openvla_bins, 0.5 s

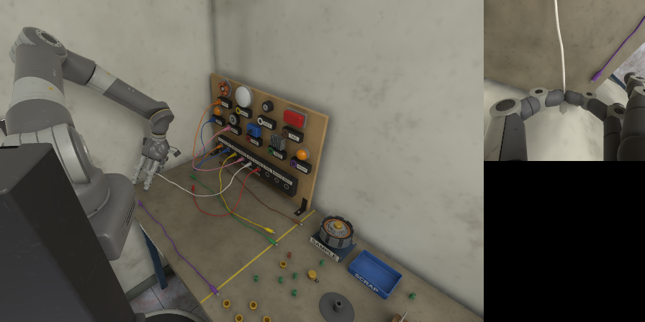R -378 53 1139, -24 83 51, -31 43 -85, 0, tips 0 -13 157, 30 103 172, 0 10 160, -30 100 174. Base. Camera 798, 0 -82 -58

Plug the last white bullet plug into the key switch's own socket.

178 100 106 118 191 162 0 128 130 127 128 122 131 128 126 126 128 126 129 128 128 128
